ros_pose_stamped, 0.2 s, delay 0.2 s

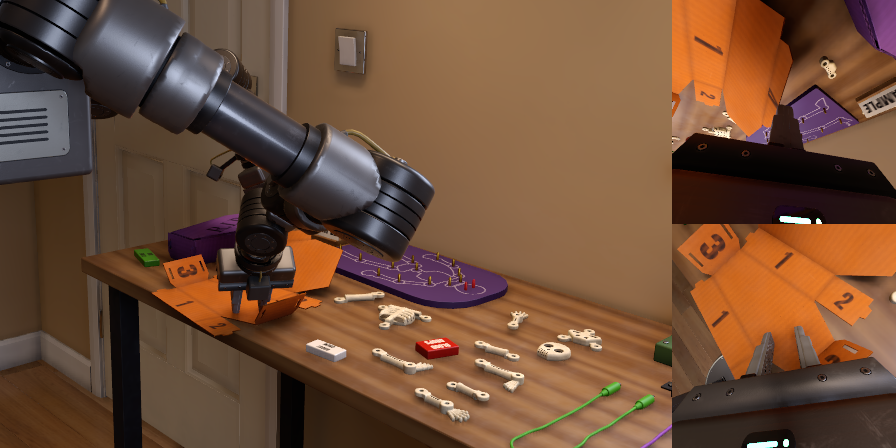R 449 -7 817, 25 55 -80, 91 -41 0, 30. L 622 133 887, 31 -29 -91, 84 54 12, 0. Base. Camera -294 -1142 1328, 60 75 -27, 79 -62 3
right_pose: {position: {x: 0.4494, y: -0.0068, z: 0.8171}, orientation: {x: -0.796, y: -0.515, z: -0.267, w: 0.172}}
right_gripper: {position: 0.0300}
left_pose: {position: {x: 0.6222, y: 0.1330, z: 0.8868}, orientation: {x: 0.479, y: 0.851, z: -0.050, w: 0.211}}
left_gripper: {position: 0.0000}
base: {forward: 0.0000, left: 0.0000, turn_left: 0.000}

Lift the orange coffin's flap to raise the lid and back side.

right_pose: {position: {x: 0.4497, y: -0.0078, z: 0.8052}, orientation: {x: -0.799, y: -0.515, z: -0.259, w: 0.169}}
left_pose: {position: {x: 0.6484, y: 0.1369, z: 0.8693}, orientation: {x: 0.466, y: 0.854, z: -0.107, w: 0.205}}
left_gripper: {position: 0.0400}
base: {forward: 0.0001, left: 0.0000, turn_left: 0.000}
